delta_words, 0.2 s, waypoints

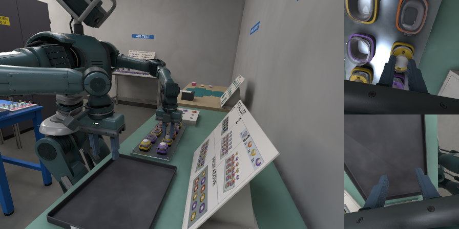R -170 283 468, 3 99 11, -97 0 24, 50. L 6 355 772, 0 100 0, 97 0 -25, 22. Base. Camera 414, 2 31 95, 100 -7 0

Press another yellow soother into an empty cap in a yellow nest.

R right 1 down 1 tipaway 0 L down 11 tipaway 0 close 10 B500500500
